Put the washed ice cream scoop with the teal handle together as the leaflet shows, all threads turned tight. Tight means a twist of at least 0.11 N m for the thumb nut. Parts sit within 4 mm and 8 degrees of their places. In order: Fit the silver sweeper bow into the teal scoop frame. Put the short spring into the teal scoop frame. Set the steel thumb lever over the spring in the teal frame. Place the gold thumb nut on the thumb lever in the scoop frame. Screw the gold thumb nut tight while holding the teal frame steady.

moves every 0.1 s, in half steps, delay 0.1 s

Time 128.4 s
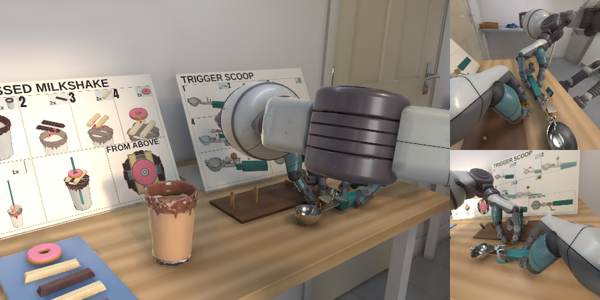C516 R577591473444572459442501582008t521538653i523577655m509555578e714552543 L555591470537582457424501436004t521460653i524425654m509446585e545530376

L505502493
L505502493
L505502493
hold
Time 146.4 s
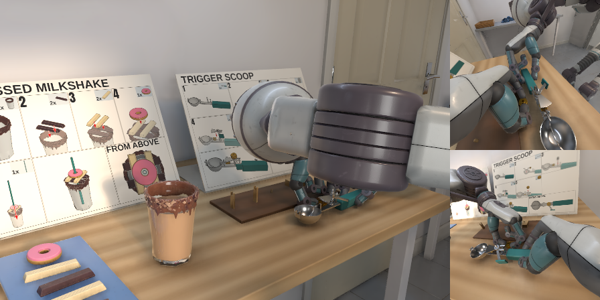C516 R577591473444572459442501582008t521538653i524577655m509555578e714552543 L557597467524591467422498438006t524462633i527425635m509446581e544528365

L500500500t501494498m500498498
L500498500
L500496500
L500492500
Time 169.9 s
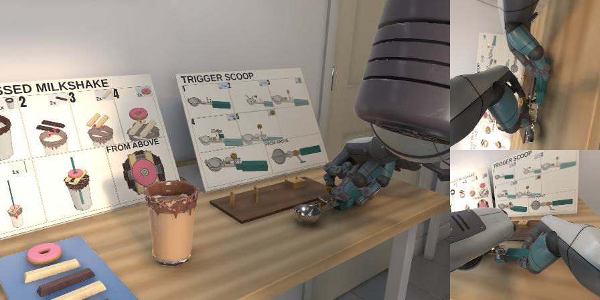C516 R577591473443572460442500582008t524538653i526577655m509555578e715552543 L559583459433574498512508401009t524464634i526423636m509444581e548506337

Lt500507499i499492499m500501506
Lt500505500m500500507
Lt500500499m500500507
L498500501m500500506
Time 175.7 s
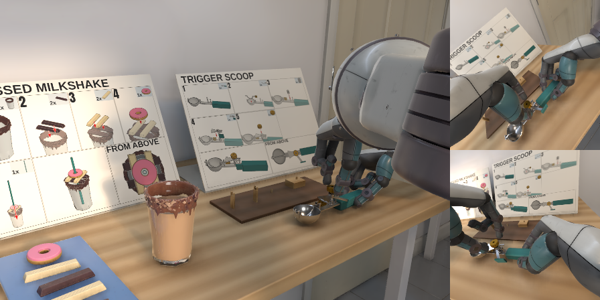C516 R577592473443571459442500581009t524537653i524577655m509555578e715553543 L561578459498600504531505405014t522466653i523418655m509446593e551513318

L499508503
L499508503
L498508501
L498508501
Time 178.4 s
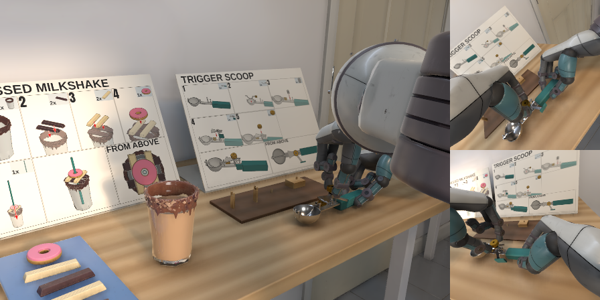C516 R577592473443571459442500581009t524537653i524577655m509555578e715553543 L561580459498600504531505405006t522461653i524423655m509446580e551513318

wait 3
Rt497512497i502487497
hold
hold
Lt501497499i501503499m500500501
Lt500504500i500496500m500500503
Lt500505500i500495500m500500504
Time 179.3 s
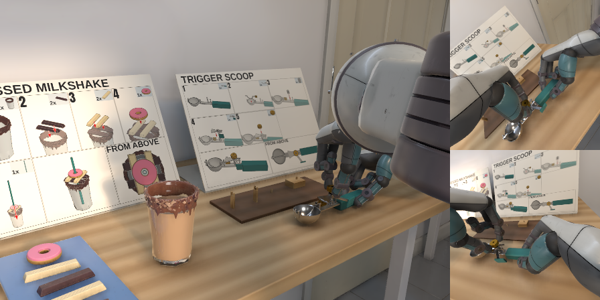C516 R577592473443571459442500581009t524537653i525578655m509555578e715553543 L561580459498600504531505405007t522461653i524422655m509444579e551513318

Li499496500
Lt501502500m500500503
hold
Lt502499500i500501500m500500502
Lt501496500i500505500m500500502
Lt501491499i501509499
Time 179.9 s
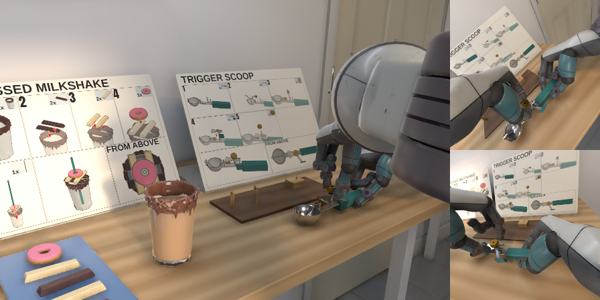C516 R577592473443571460442500582009t524537653i525578655m509555578e715553543 L561580459498600504531505405014t523465653i523418655m509444584e551513318

Lt501488498i502512498
Lt498491498m500500501
hold
Lt496491498i503509498
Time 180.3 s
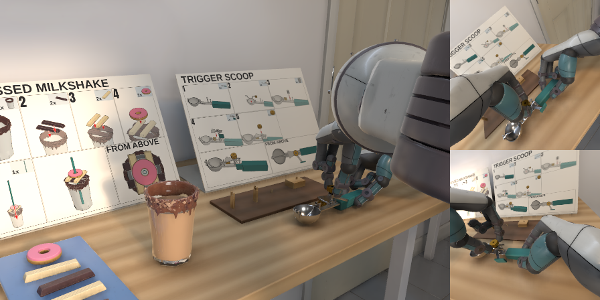C516 R577592473443571460442500582009t524537653i525578655m509555578e715553543 L561580459498600504531505405006t523460653i524423655m509444585e551513318

Lt495490498i504510497
L497502502t494489498i505510497m500500501
Lt494488498i505511497
Lt496487499i505511498
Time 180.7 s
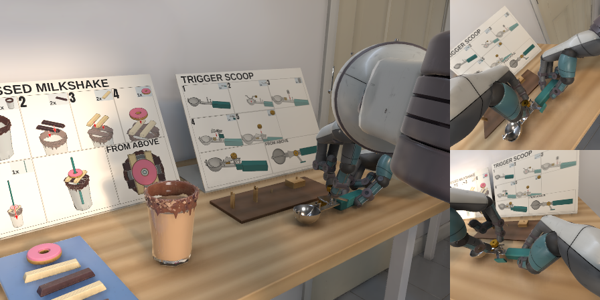C516 R577592473443571460442500582009t524537653i525578655m509555578e715553543 L561580459498600504531505405005t517460653i528424655m509444586e551513318

Lt498487499i504512498
Lt499487499
Lt496497499i504502500
Lt495500499i505498500
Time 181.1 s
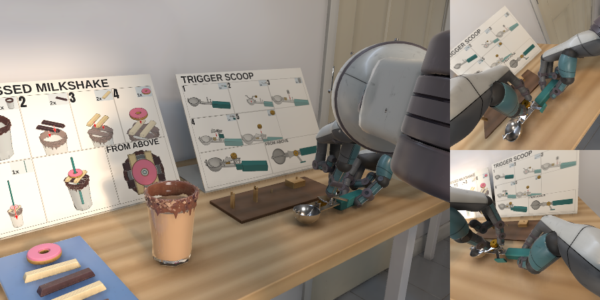C516 R577592473443571460442500582009t524537653i525578655m509555578e715553543 L561580459498600504531505405000t509455654i536430655m509444587e551513318

Lt496502499i504497500
Lt500505500i499494500
Lt508509500i492492500
Lt515509500i485491500
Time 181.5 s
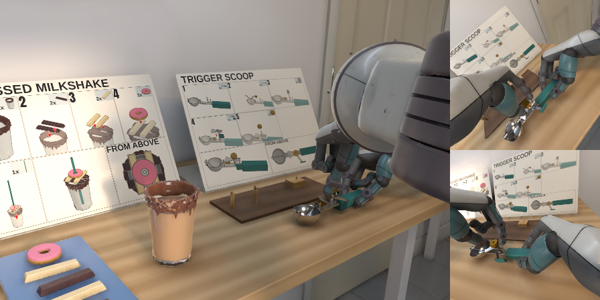C516 R577592473443571460442500582009t524537653i525578655m509555578e715553543 L561580459498600504531505405000t505456653i540427655m509444587e551513319

Lt517507500i486494500
Lt511501500i491500500
Lt505494499i497507499
Lt501489498i500511498
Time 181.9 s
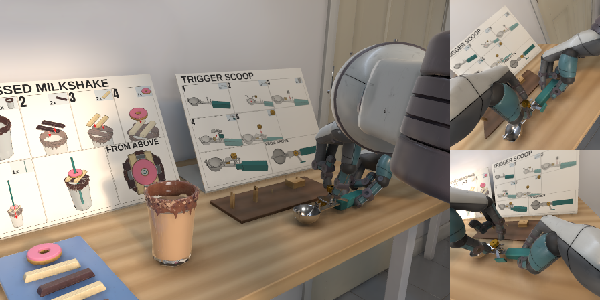C516 R577592473443571460442500582009t524537653i525578655m509555578e715553543 L561580459498600504531505405012t523464653i524419655m509444587e551513318

Lt499490498i502511498
Lt498491498
Lt497491498
Lt496491498i503509497
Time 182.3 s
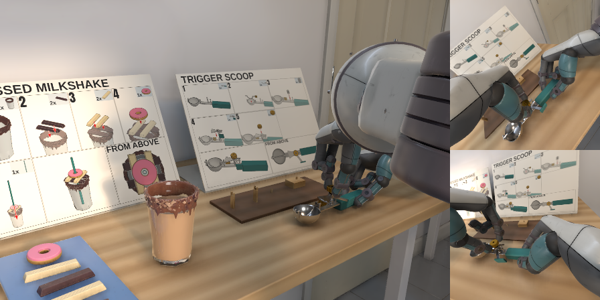C516 R577592473443571460442500582009t524537653i525578655m509555578e715553543 L561580459498600504531505405006t521461653i524424655m509444587e551513318

Lt495489498i505509497
Lt495488498i506510497
Lt496487499i506511498
Lt497487499i504511498
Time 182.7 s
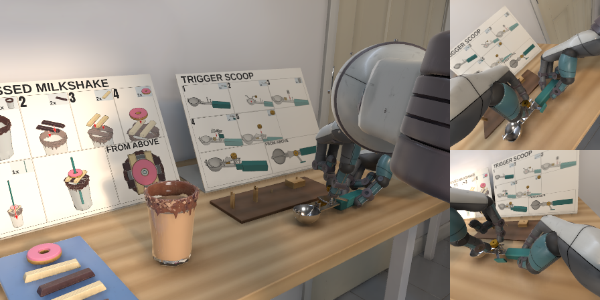C516 R577592473443571460442500582009t524537653i525578655m509555578e715553543 L561580459498600504531505405004t515459653i529425655m509444587e551513319

Lt499487499i503511498
Lt496496499i503503500
Lt495499499i504500500
Lt495501500i505498500
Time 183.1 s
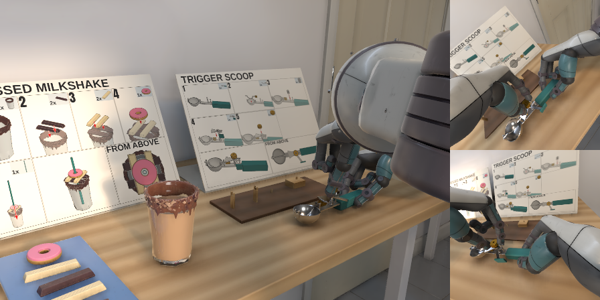C516 R577592473443571460442500582009t524537653i525578655m509555578e715553543 L561580459498600504531505405000t508454654i537430655m509444587e551513318

Lt498504500i502496500
Lt505507500i495492500
Lt513509500i487491500
Lt517508500i484493500
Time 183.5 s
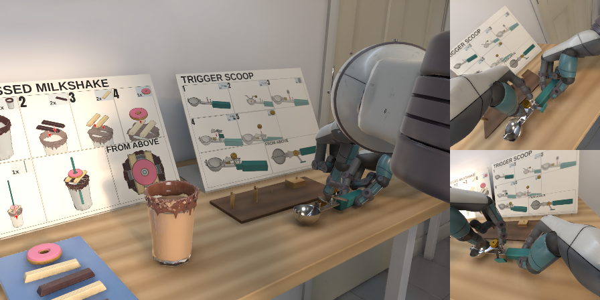C516 R577592473443571460442500582009t524537653i525578655m509555578e715553543 L561580459498600504531505405002t506457654i539425655m509444587e551513318

Lt514504500i489498500
Lt507497499i495504499
Lt503491498i500510498
Lt501489498i501511498
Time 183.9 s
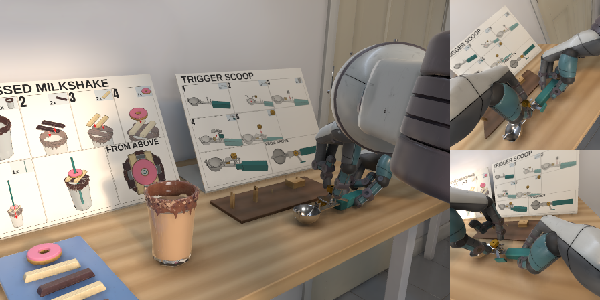C516 R577592473443571460442500582009t524537653i525578655m509555578e715553543 L561580459498600504531505405009t523463653i524421655m509444587e551513318

Lt498491498
Lt497491498i502508498
Lt496491498i503509498
Lt496490498i505509498
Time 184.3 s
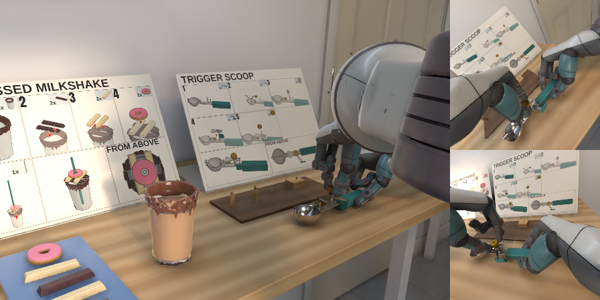C516 R577592473443571460442500582009t524537653i525578655m509555578e715553543 L561580459498600504531505405006t522461653i524423655m509444587e551513318

Lt495489498i506510498
Lt495488498i506511497
Lt496487498i505511497
Lt498487499i503511498
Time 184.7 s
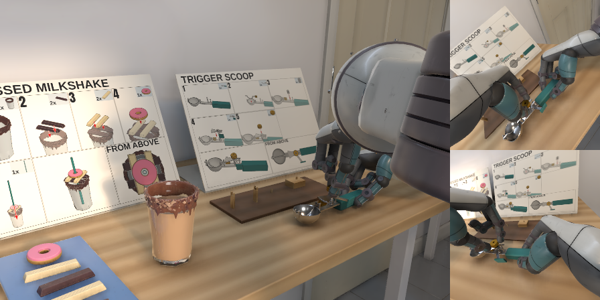C516 R577592473443571460442500582009t524537653i525578655m509555578e715553543 L561580459498600504531505405003t514459653i531426655m509444587e551513318

Lt500487499i501511498
Lt496497500i503501500
L497504502t494500499i504498500
Lt496502499i503496500
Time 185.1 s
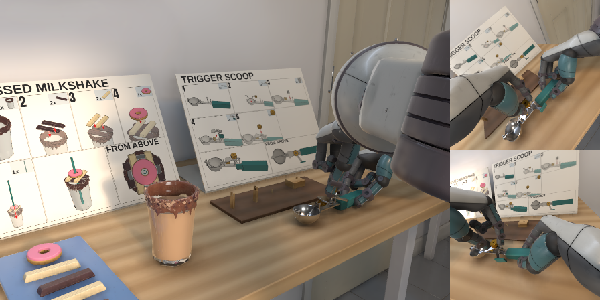C516 R577592473443571460442500582009t524537653i525578655m509555578e715553543 L561579459498600504531505405000t508454654i537431655m509444587e551513318

Lt501506500i498493500
Lt510509500i491491500
Lt516509500i485491500
Lt516505500i487495500
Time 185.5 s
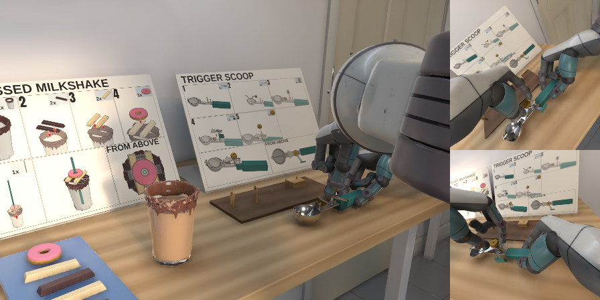C516 R577592473443571460442500582009t524537653i525578655m509555578e715553543 L561580459498600504531505405005t508459653i536423655m509444587e551513319

Lt510500500i492501500
Lt504493499i498508499
Lt501489498i500512498
Lt498490498i501510498
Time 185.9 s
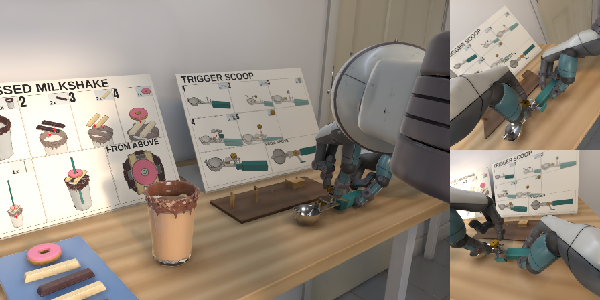C516 R577592473443571460442500582009t524537653i525578655m509555578e715553543 L561580459498600504531505405008t523461653i524423655m509444587e551513318

hold
Lt497491498i503509498
L498502501t496490498i504509498
Lt495489498i506510498
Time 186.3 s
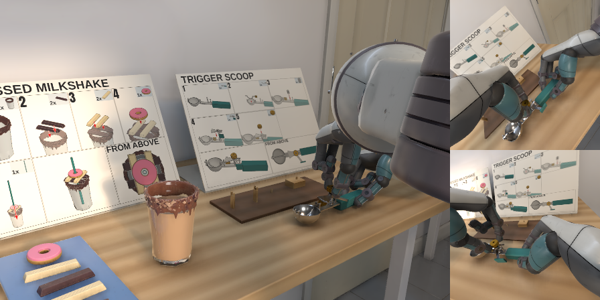C516 R577592473443571460442500582009t524537653i525578655m509555578e715553543 L561580459498600504531505405006t521460653i525424655m509444587e551513318

Lt494488498i506511497
Lt495487498i505511497
Lt497487498i504512497
Lt499487499i502511498
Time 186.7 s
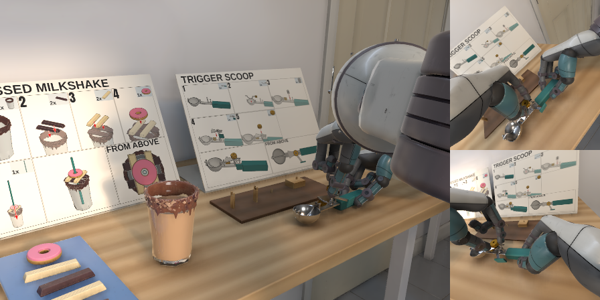C516 R577592473443571460442500582009t524537653i525578655m509555578e715553543 L561580459498600504531505405001t511457653i533427655m509444587e551513318

Lt496497500i503502500
Lt495500500i504499500
Lt495502500i504497500
Lt500504500i501495500
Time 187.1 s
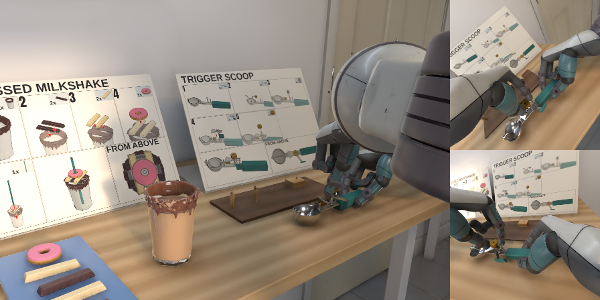C516 R577592473443571460442500582009t524537653i525578655m509555578e715553543 L561580459498600504531505405000t505455653i539429655m509444587e551513318

Lt507508500i494492500
Lt515509499i487491500
Lt517508499i485493500
Lt512502499i490499500
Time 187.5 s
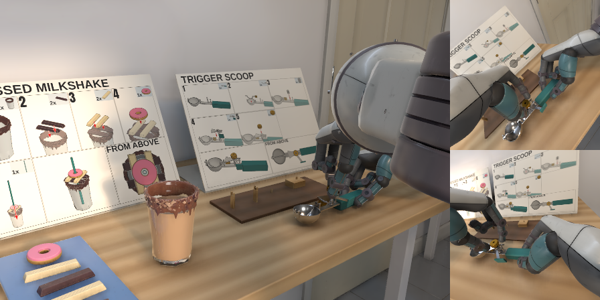C516 R577592473443571460442500582009t524537653i525578655m509555578e715553543 L561580459498600504531505405010t515462653i531420655m509444587e551513318

Lt506496499i496505499
Lt502490499i500511499
Lt501489498i501511498
Lt498491498
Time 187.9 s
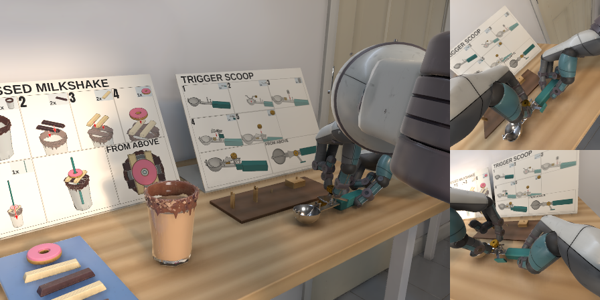C516 R577592473443571460442500582009t524537653i525578655m509555578e715553543 L561580459498600504531505405007t523461653i524423655m509444587e551513318

Lt497491498i502509498
Lt496491498i504509497
Lt495490498i505510497
Lt495489498i506510497
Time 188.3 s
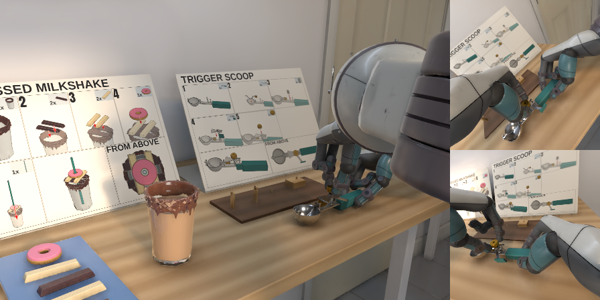C516 R577592473443571460442500582009t524537653i525578655m509555578e715553543 L561580459498600504531505405006t519460653i526424655m509444587e551513318

Lt495488499i505511498
Lt496487499i504511498
Lt498487499i503511498
Lt500488498i501511497
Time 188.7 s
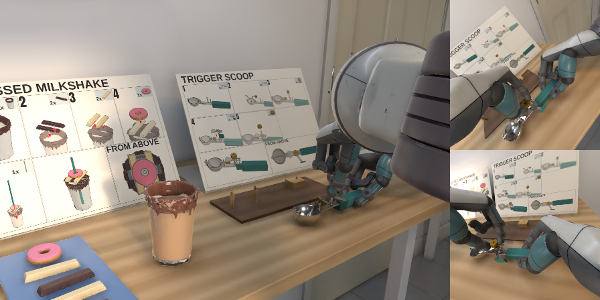C516 R577592473443571460442500582009t524537653i525578655m509555578e715553543 L561580459498600504531505405000t510456654i534428655m509444587e551513318

Lt496498499i504501500
Lt495501499i505498500
Lt497503500i503495500
Lt503507500i497492500
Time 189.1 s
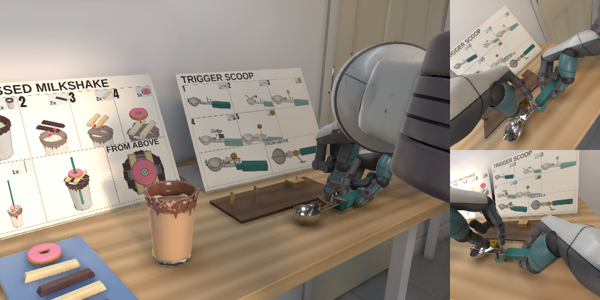C516 R577592473443571460442500582009t524537653i525578655m509555578e715553543 L561580459498600504531505405000t505454653i540429655m509444587e551513318

Lt511510500i489491500
Lt517509500i484492500
Lt514505500i487497500
Lt508498500i493503500
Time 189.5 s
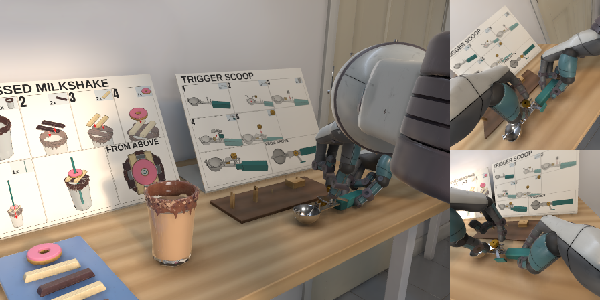C516 R577592473443571460442500582009t524537653i525578655m509555578e715553543 L561580459498600504531505405013t520464653i525419655m509444587e551513318

Lt503492499i499509499
Lt501489498i501511498
Lt499491498i502509498
Lt498491498i502509498
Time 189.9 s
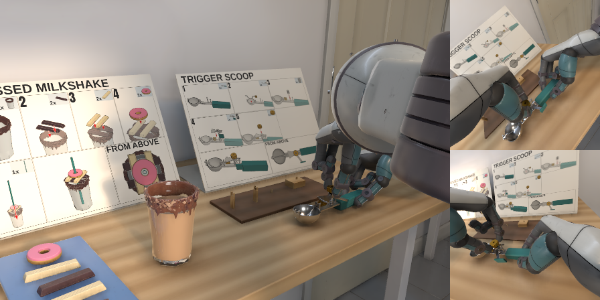C516 R577592473443571460442500582009t524537653i525578655m509555578e715553543 L561580459498600504531505405006t523461653i523423655m509444587e551513318

Lt497491498i503509498
Lt496490498i504509498
Lt495489498i506510497
Lt495488498i506511497
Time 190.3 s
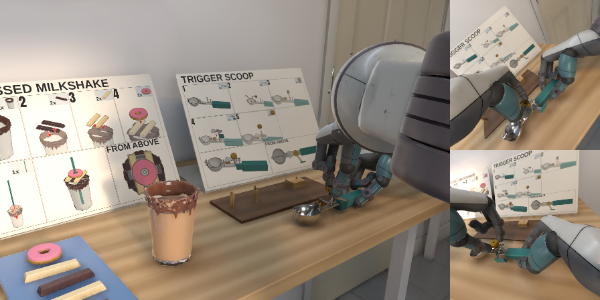C516 R577592473443571460442500582009t524537653i525578655m509555578e715553543 L561580459498600504531505405005t518460653i527424655m509444587e551513318

Lt496487499i505511498
Lt498487499i503512498
Lt499487499
L497504502t496497500i503502500
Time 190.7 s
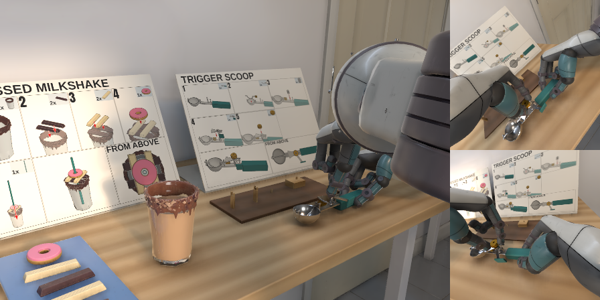C516 R577592473443571460442500582009t524537653i525578655m509555578e715553543 L561580459498600504531505405000t510456654i536429655m509444587e551513318

Lt495500499i505498499
Lt496502499i504497500
Lt501505499i500494500
Lt508509500i492491500
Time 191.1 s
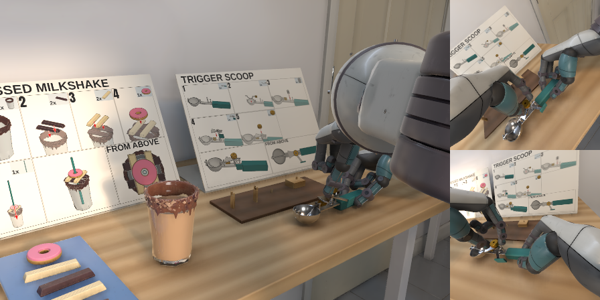C516 R577592473443571460442500582009t524537653i525578655m509555578e715553543 L561580459498600504531505405000t504455653i540428655m509444587e551513319

Lt515509500i485491500
Lt516507500i486494500
Lt511501500i491500500
Lt505494499i497507499
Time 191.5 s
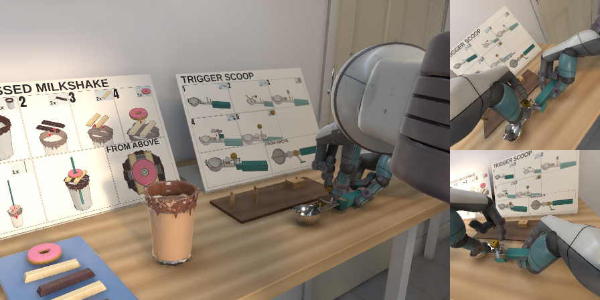C516 R577592473443571460442500582009t524537653i525578655m509555578e715553543 L561580459498600504531505405013t521464653i525418655m509444587e551513318

Lt501489498i500511498
Lt499490498i502511498
Lt498491498i501509498
Lt497491498i502509498
Lt496491498i504509498
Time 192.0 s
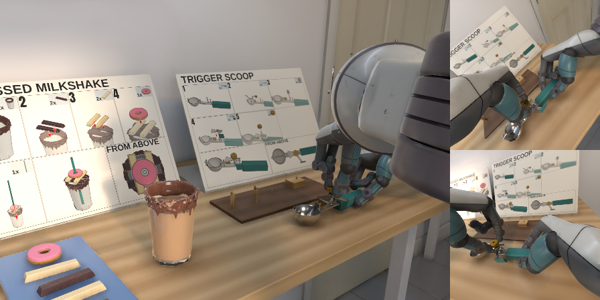C516 R577592473443571460442500582009t524537653i525578655m509555578e715553543 L561580459498600504531505405006t522460653i524423655m509444587e551513318

Lt495490498i506510498
Lt494488499i506510498
Lt495487499i505511498
Lt497487498i504512497
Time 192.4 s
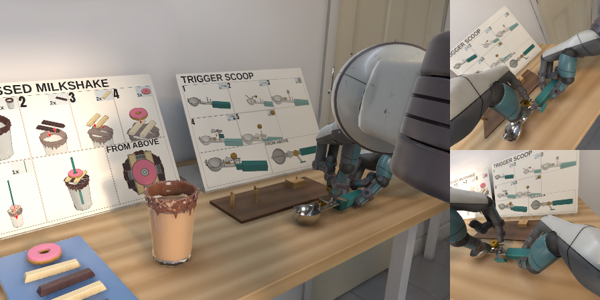C516 R577592473443571460442500582009t524537653i525578655m509555578e715553543 L561580459498600504531505405004t516459653i530425655m509444587e551513319

Lt499487498
Lt496496500i503503500
Lt495499500i504499500
Lt495501500i505498500
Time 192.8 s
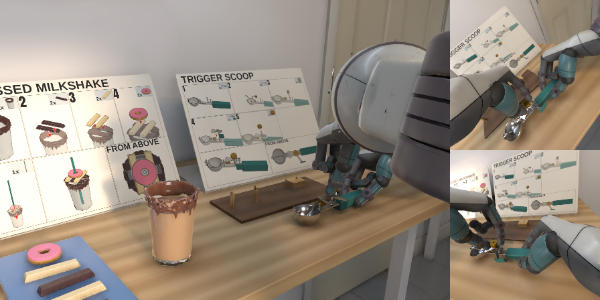C516 R577592473443571460442500582009t524537653i525578655m509555578e715553543 L561580459498600504531505405000t507454654i537429655m509444587e551513318

Lt499503500i502496500
Lt505508500i495492500
Lt513509499i487491500
Lt517508499i484493500
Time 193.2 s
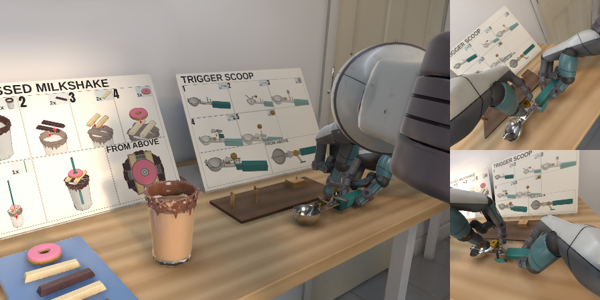C516 R577592473443571460442500582009t524537653i525578655m509555578e715553543 L561580459498600504531505405002t506457654i539425655m509444587e551513318

Lt513504499i489498500
Lt507497499i495504499
Lt503491499i500509499
Lt501489498i501511498
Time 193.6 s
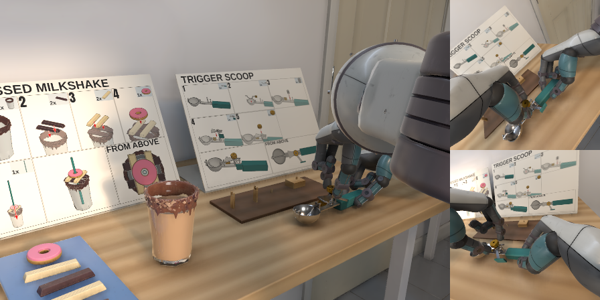C516 R577592473443571460442500582009t524537653i525578655m509555578e715553543 L561580459498600504531505405009t523462653i523421655m509444587e551513318

Lt498491499
Li502509498
Lt496491498i503509498
Lt495490498i505510498
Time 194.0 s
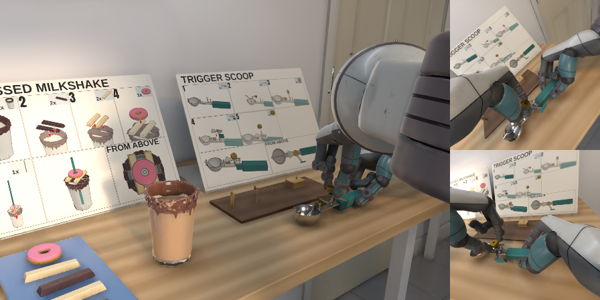C516 R577592473443571460442500582009t524537653i525578655m509555578e715553543 L561580459498600504531505405007t522461653i524423655m509444587e551513318

Lt495489498i506510498
Lt495488498i506511497
Lt497487498i505511497
Lt498487499i503511498
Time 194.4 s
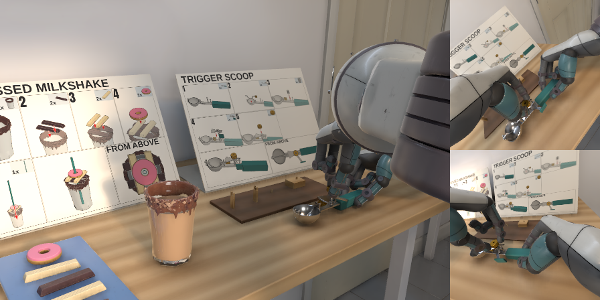C516 R577592473443571460442500582009t524537653i525578655m509555578e715553543 L561580459498600504531505405003t514458653i531426655m509444587e551513319

Lt500488499i501511498
Lt496498500i503501500
Lt495501500i505498500
Lt496502500i503496500
